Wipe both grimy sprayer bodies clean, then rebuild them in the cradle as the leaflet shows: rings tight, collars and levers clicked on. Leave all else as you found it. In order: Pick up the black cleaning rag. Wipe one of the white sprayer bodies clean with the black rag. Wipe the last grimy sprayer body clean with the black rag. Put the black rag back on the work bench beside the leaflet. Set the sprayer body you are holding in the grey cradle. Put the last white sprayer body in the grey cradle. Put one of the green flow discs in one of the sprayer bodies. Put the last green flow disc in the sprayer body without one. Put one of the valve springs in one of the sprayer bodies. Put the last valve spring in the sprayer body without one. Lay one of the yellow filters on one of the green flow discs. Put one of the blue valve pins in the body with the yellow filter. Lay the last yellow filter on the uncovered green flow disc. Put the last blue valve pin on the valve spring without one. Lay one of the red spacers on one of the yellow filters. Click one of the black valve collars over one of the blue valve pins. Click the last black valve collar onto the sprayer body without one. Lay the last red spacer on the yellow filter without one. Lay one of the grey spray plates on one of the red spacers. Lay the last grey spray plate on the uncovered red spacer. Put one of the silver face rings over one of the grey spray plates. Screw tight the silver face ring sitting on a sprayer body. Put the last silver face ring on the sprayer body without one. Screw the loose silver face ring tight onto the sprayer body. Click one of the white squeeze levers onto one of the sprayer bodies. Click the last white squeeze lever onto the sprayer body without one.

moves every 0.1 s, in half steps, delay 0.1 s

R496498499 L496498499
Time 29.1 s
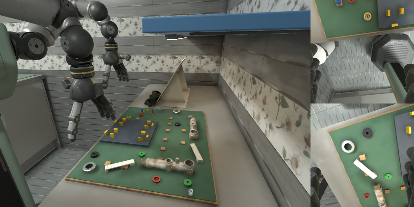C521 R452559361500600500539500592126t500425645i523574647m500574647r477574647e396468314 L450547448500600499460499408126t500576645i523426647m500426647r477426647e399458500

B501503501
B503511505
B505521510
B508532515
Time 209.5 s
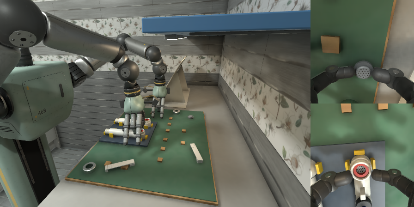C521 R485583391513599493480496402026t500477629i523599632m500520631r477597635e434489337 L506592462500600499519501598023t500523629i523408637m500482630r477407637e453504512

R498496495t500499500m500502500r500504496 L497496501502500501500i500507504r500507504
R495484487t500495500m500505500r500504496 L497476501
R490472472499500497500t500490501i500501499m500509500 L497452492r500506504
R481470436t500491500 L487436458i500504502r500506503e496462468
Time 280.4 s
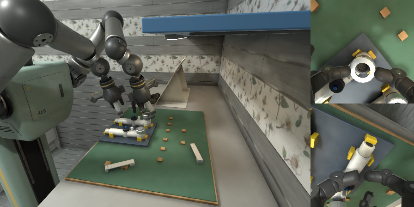C521 R461581421526596509468500595004t500488629i523603629m500510630r477603629e435489345 L490577414517596521557507418032t500526629i523422645m500477631r477423645e450481464

L497510501
L498512499
L498512499
L498510499
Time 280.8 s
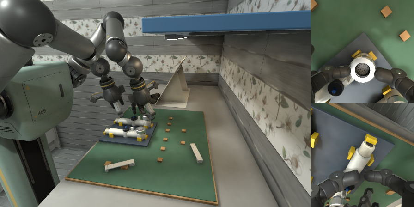C521 R461581421526596509467500595004t500488629i523603629m500510630r477603629e435489344 L490580415517596521557507418032t500526629i523422645m500477631r477423645e452482464

hold
hold
hold
R496508498 Lt500496498m500507497
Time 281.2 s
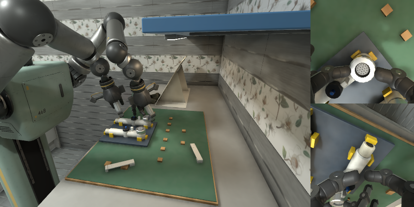C521 R461581421526596509467500595004t500488629i523603629m500510630r477603629e435489344 L490581414517596521557507418031t500526629i523422645m500477631r477423645e452482464

R496516498 Lt500499499m500502499
R496516498 L497500501497498503500t500501500m500499500
R498512499 L497500501493494508500
R498510499 L499498502478482521500t500501500m500498500
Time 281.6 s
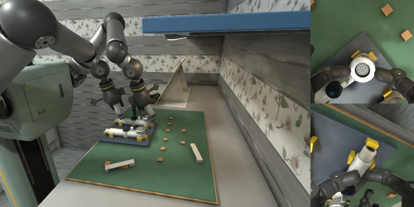C521 R460584421526596509467500595004t500488629i523603629m500510630r477603629e437491345 L489581414516597519558507419032t500527629i523422645m500477631r477423645e453483466

R498508499 L500498504466474531500t500502500
R499506502499500502500 L500500504474482522500i500498499m500498500r500498499
Lt500501500i500490495r500490495
Lr500490495
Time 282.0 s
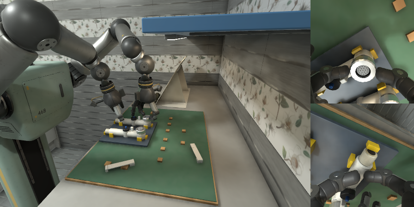C521 R461585421526596509467500595004t500488628i523603629m500509629r477603629e437491345 L490581415498600502568503427036t500528628i523421645m500475631r477422645e457488477

Rt500503499i500497503m500496499r500497503 L497498497
Rt500506497i500494505m500492496r500494505 Li500497498
Rt500507496i500494505m500490495r500494505 Lt500499501
Rt500505497i500494505m500494497r500494505 L497498501500502500500t500496501i500485488m500504500r500484489
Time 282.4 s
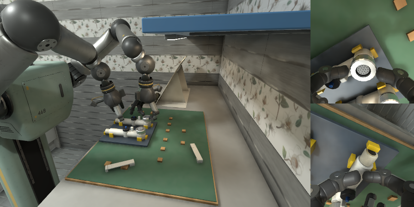C521 R461586421526596509467500595000t500490628i523601631m500506628r477601631e437491345 L489580415498600502568503427037t500528629i523412641m500474631r477413640e456488477

Rt500503499i500494505m500498500r500494505 L498498499500506500500t500498500i500486489m500502499r500485489
Rt500501500i500494505m500500501r500494505 L498498499500514500500t500497499i500491494m500505498r500492494
Rt500500501i500494504m500501502r500494504 L498498499500522500500i500502502
Ri500498501m500502502r500498501 L497498501500544500500t500497499i500505504m500505499r500502502
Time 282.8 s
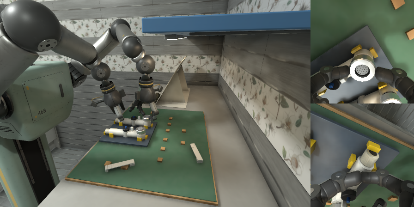C521 R461586421526596509467500595000t500491627i523593637m500505627r477593638e437491345 L489580415498600502562503422033t500527629i523400631m500476630r477402633e456488477

Rt500500501i500502498m500502502r500502499 L497498501500580500500t500496499i500506505r500501501e486482486
Rt500499501i500501499m500503502r500501499 L498500499502604501500t500495498i500506505m500506498r500502501
Ri500501499r500501499 L500500500503614499500t500494498i500507505m500507497r500504503
Ri500502499r500502498 L500500500500614500500i500505504m500508497r500504503e493492497
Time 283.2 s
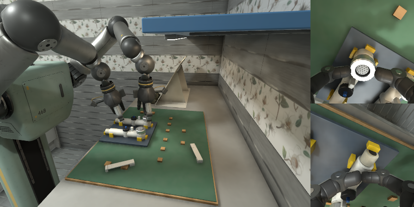C521 R460586421526596509467500595000t500490627i523592638m500506628r477592638e437491345 L490580415499600503514504401031t500526629i523405636m500477630r477405636e453484475

Ri500503498r500504497 L500498500500618500500r500506504
Ri500504497r500504497 L500500500500616500500i500503502r500504503e500502506
Ri500503497m500503502r500504497e497496501 L500500500500614500500i500502501
Ri500503497 L500500500500588500500r500502501e498498504
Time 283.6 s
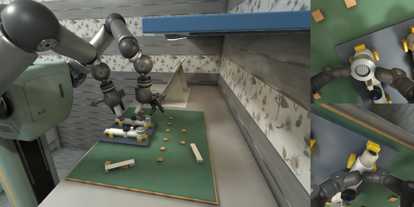C521 R460586421526596509467500595000t500490628i523595635m500506628r477595635e437491345 L490580414503600502424503435031t500526629i523411640m500477630r477410640e451482475

Ri500503498r500503498 L499500502501542498500i500502501r500501500
L499500502500510500500i500503502
Ri500501499 Li500504502r500503502
Ri500501499 Lr500506503
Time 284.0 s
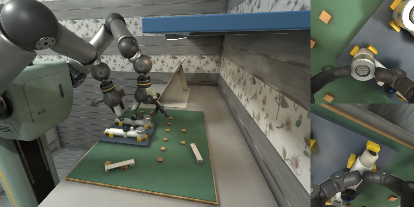C521 R461586421526596509467500595000t500490628i523599633m500507628r477598633e437491345 L490580414503600501409504460031t500526629i523413641m500477631r477412640e451482476

Rr500500499 Lt500497499i500501500m500504499r500503502
Ri500501499r500501499 Lt500499500i500497499m500501500r500498499
Lt500501500m500499500
L500500500r500497498
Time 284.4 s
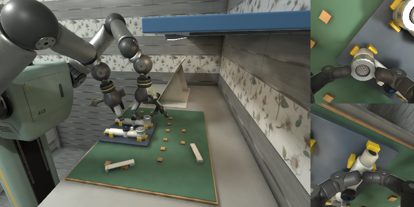C521 R461586421526596509467500595000t500490628i523599632m500507628r477599632e437491345 L490580414503600501409503460032t500527629i523413641m500477631r477413641e451482476

Lt500502500m500498500
Lt500502500i500499499m500498500
Li500501500
hold
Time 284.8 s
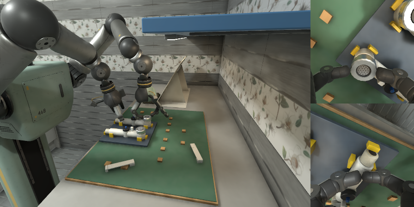C521 R461586421526596509467500595000t500490628i523599632m500507628r477600632e437491345 L490581414503600501409503459035t500528629i523414642m500475631r477412640e451482476

L498498499500498500500t500501500
L498498499500492500500i500500499
L497498501500468500500i500499499m500499500r500498499
L497498501498434499500t500499500i500489493r500492495
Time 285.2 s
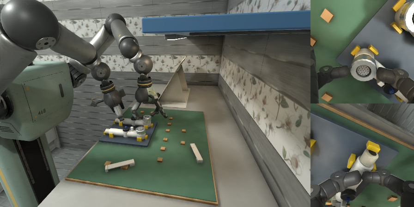C521 R461586421526596509467500595000t500490628i523599632m500507628r477600632e437491345 L490580415503600502414503449036t500529629i523421646m500475631r477412640e452482476

L497500501497412501500i500481487r500489492
L497500501499404502500
L497498501500404500500r500494495
L496498498500402500500i500492494r500496496e513516501
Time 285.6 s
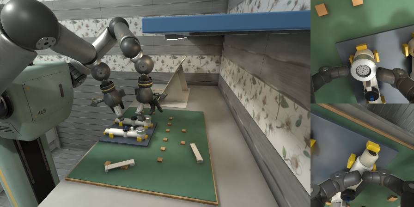C521 R461586421526596509467500595000t500489628i523599632m500507628r477600632e437491345 L490580415501600502459502409037t500528629i523409638m500474631r477402633e454486477

L496500498500404500500i500495496
L496500498500404500500i500495496r500498498
L498498499500404500500
L498498499502402501500r500499499e505504493
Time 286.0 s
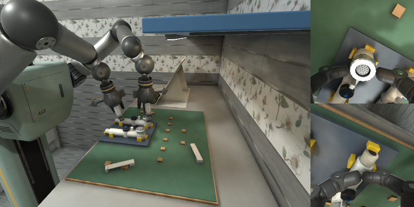C521 R461586421526596509467500595000t500489628i523599632m500507628r477600632e436491345 L490580415499600502539502408036t500528629i523405636m500474631r477399630e458491479

L496500500502424501500i500496497r500499499e496492490
L496498498502464501500i500496497
L498498499500492500500i500496497
Li500496496
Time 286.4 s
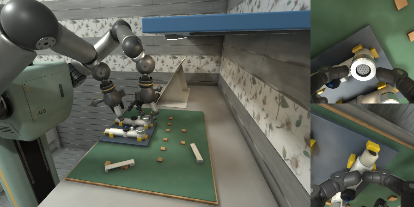C521 R461586421526596509467500595000t500489628i523599632m500507628r477600632e436491345 L489580415498600503568504427036t500528629i523402633m500474631r477398629e457490478

Li500496496
L496500500500504500500t500496500i500496496m500504500
L496500500500508500500t500499500m500502499
L497500501500514500500t500497499i500497498m500505498r500502502
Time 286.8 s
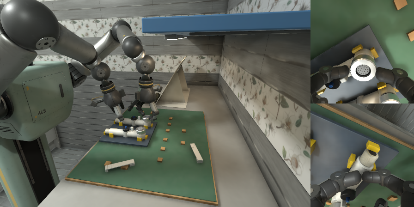C521 R461586421526596509467500595000t500489628i523599632m500507628r477600632e436491345 L489581415498600502567503426034t500527629i523402633m500476631r477398629e457490478

L497500501500522500500t500497499i500499500m500504498r500504504
L496500500500546500500t500496499i500501501m500504499r500505505
L497500501502580501500i500503503r500506505
L497500501502604501500r500505504
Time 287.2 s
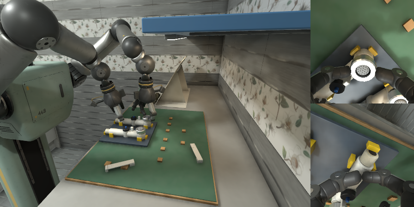C521 R460586421526596509467500595000t500489628i523599632m500507628r477600632e436491345 L489581415499600503535503406032t500527629i523402634m500477630r477402633e456488477

L497500501500614500500i500502502e481476488
L497500501500618500500i500502501r500503502
L497500501501618498500r500503502
Rr500499501 L498500499501618498500r500503502e496494500
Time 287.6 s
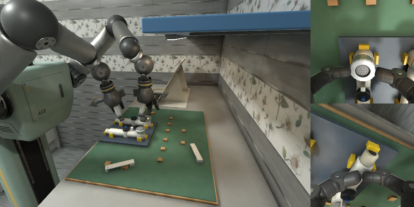C521 R460586421526596509467500595000t500489628i523599632m500507628r477600632e436491345 L490581415502600503450503413032t500527629i523408638m500477630r477407637e452483475

Ri500499501 L500500500500616500500m500505498r500503502
L499500502500588500500t500495498i500497498m500507497r500504503
L499500502500542500500t500494498i500498498m500508497r500505503
Li500499499r500505503
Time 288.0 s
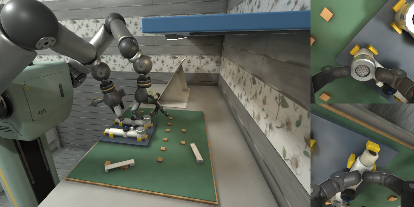C521 R460586421526596509467500595000t500490628i523598633m500507628r477599633e437491345 L490581414503600501409503459032t500527629i523409639m500477630r477411639e451481476

hold
Li500506503r500505503
L499500502501496498500t500497499i500503502m500504498r500502501
L499500502501490498500t500500499i500499499m500501500r500498499
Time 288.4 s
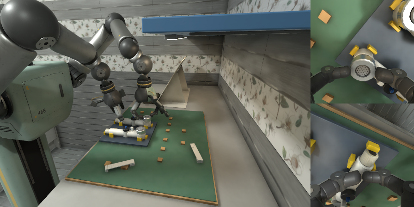C521 R460586421526596509467500595000t500490628i523598633m500507628r477599633e437491345 L490581414503600501409503459032t500527629i523413640m500477630r477416642e451481476

L499500502500468500500t500501500m500499500r500497498
L497500501497434501500t500501500
L498500499497410501500t500501500m500498500
L498500499499402502500
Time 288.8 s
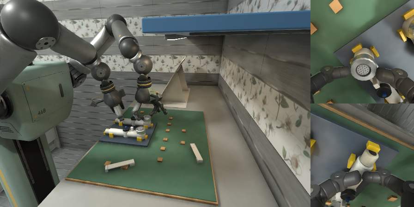C521 R461586421526596509467500595000t500489628i523598633m500507628r477599633e437491345 L490581415502600502435502424034t500528629i523410638m500476630r477413641e453484477

L498500499500402500500t500501500
L498498499500404500500
L496498500500406500500e512516503
L496500500500404500500
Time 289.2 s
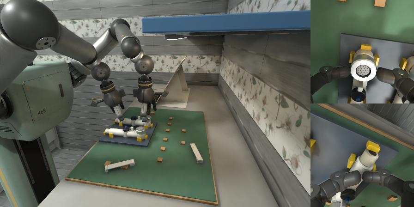C521 R461586421526596509467500595000t500489628i523598633m500507628r477599633e437491345 L490581415500600502495502400036t500529629i523409638m500475630r477413640e456488478

Rm500501502 L496500498500404500500t500499500i500496498m500499500r500495497
Rr500499500 L498498499502404501500e512514496
Ri500499501 L498498499502426501500i500497498e503502493
Rr500499500 L498498499502466501500
